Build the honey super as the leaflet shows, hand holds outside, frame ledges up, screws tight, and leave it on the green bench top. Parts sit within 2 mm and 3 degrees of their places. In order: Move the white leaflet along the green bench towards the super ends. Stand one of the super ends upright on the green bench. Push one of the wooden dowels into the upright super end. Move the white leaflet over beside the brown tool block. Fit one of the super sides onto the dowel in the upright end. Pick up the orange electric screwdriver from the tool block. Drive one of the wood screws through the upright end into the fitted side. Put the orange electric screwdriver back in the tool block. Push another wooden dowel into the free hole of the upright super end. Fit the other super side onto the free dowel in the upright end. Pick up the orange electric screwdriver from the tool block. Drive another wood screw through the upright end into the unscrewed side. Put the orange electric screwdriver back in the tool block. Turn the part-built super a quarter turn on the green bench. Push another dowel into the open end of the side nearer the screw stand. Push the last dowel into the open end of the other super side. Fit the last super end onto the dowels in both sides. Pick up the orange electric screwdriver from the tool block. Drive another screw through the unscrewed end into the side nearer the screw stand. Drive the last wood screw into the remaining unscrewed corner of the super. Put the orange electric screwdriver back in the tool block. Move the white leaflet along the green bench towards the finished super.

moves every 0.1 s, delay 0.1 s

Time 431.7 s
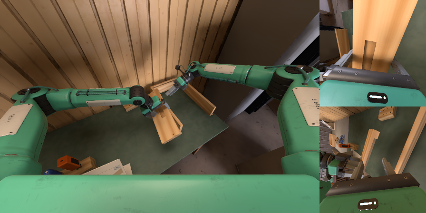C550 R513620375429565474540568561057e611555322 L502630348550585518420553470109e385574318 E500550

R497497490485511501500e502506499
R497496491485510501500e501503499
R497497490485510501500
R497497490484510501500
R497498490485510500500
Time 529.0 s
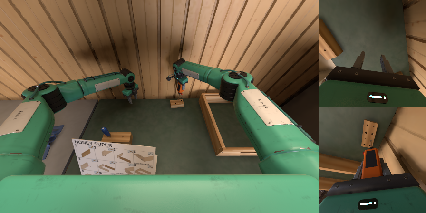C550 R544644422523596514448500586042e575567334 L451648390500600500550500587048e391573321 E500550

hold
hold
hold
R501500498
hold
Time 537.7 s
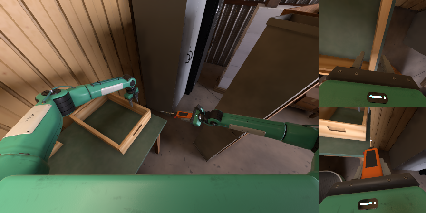C550 R538657357429553547540476588042e645589281 L450660395500600500548500588051e395580322 E500550

R488527485497502518500e488510513
R486526488497502518500e484512518
R484526489497501518500
R480523498498501514500
R477521503498500508500
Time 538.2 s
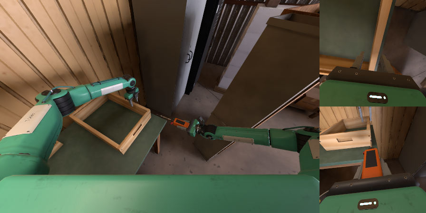C550 R533670351418532547548495588042e639594286 L450660395500600500548500588051e395580322 E500550

R481514505499500504500
R490506503
R496501501
hold
hold
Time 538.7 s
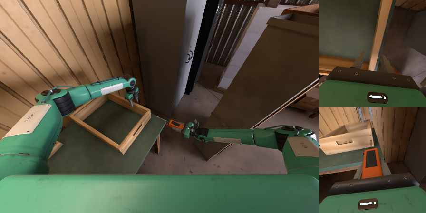C550 R525678353416527546548500588042e632600291 L450660395500600500548500588051e396580322 E500550

hold
hold
L502511502
L504523505
L503529504e520514504
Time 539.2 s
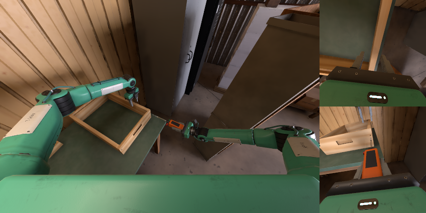C550 R525678353416527546548500588042e632601292 L450664396500600500548500588051e399583323 E500550

L501528502
L499529499
L499527498
L499517498
hold
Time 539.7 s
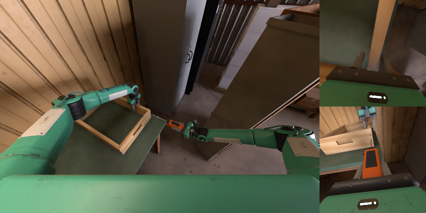C550 R525678353416527546548500588042e631601291 L451678397500600500548500588051e404589323 E500550

L500499499
L500499498500500500460
L500499498500500500460
L500499499500500500460
L499498499500500500475
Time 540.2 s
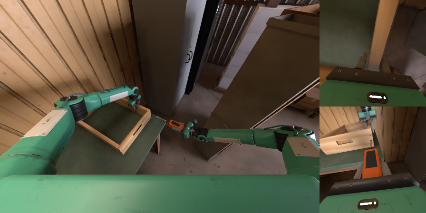C550 R525678353416527546548500588042e631601291 L451680397500600500548500588025e404590322 E500550

hold
hold
hold
hold
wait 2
R494496501
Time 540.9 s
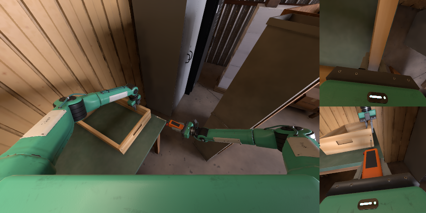C550 R525678353416527546548500588042e631601291 L451680397501600501548498588022e404590322 E500550

R488493503
R487494504
R491497503
R492498503
R492498503
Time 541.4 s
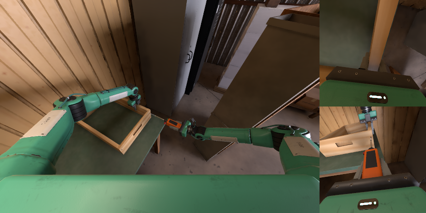C550 R521677355416527546548500588042e629602293 L451680397501600501548498588022e404590322 E500550

R492499503
R492499503
R491499504
R490498504
hold
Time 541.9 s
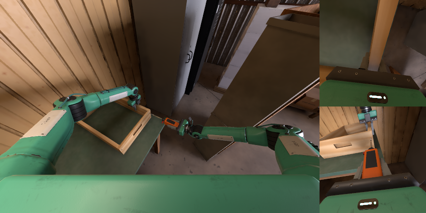C550 R516677358415527546548500588042e626604295 L451680397501600501548498588022e403590322 E500550

hold
hold
hold
R499498499
hold
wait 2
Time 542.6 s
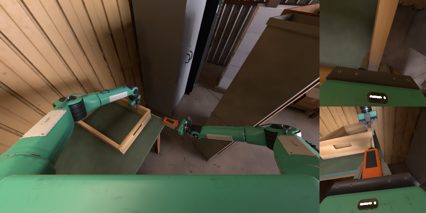C550 R516677358416527546548500588042e625604295 L451680397501600501548498588022e404590322 E500550

R497498500 L501499497
R495498501 L503499496
R493498502 L504499495
R491497503 L506499494
R489497503 L507499494
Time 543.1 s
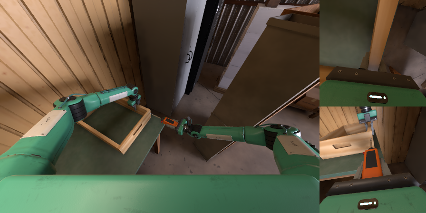C550 R515677358416527547548500588042e625604295 L451680397501600501548498588022e404590322 E500550

hold
R488496503 L508499493
R488496504
R488496504 L509499493
R487496504
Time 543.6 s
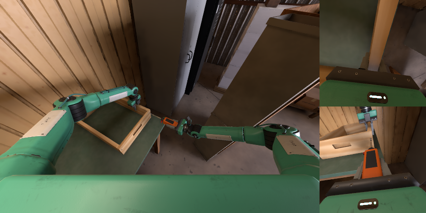C550 R515677359416526547548500588042e624605295 L451680397501600501548498588022e403590322 E500550

R487496505 L510499492
R487496505
R487496505
hold
R487497505
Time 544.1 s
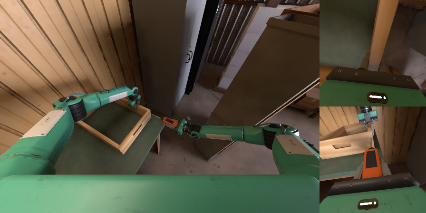C550 R515677359415526546548500588042e624605296 L451680397501600501548498588022e403590322 E500550

hold
hold
R487496504
hold
hold
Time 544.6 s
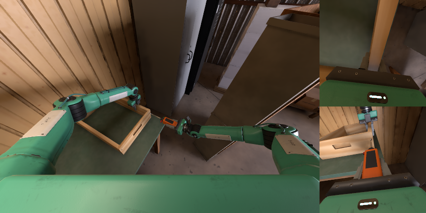C550 R514677359415526546548499588042e624605296 L451680397501600501548498588022e403590322 E500550

R488497505499501500500
hold
R488497504
hold
R488497504
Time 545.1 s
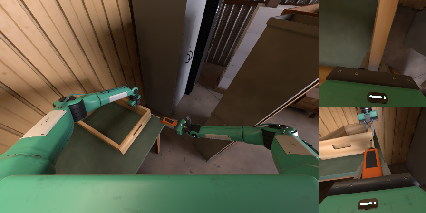C550 R514677359416526547548499588042e624605296 L451680397501600501548498588022e403590322 E500550

hold
hold
R489497504
R489497504
R489497504
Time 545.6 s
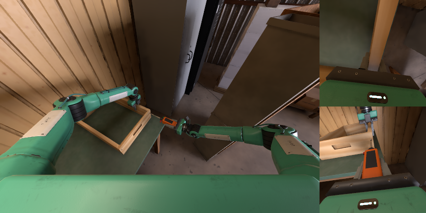C550 R513677359416526547548499588042e624606296 L451680397501600501548498588022e403590322 E500550

R489497504
R489497504
R489497504
hold
R489497504
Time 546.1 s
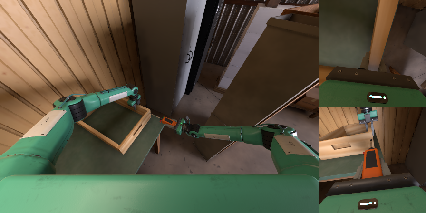C550 R513677360416526547548499588042e623606296 L451680397501600501548498588022e403590322 E500550

hold
hold
R489497504
hold
hold
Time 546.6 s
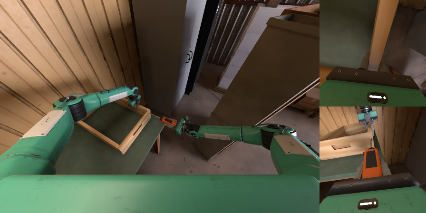C550 R513677360416526547548499588042e623606296 L451680397501600501548498588022e403590322 E500550

L511499492
hold
R489497504
hold
hold
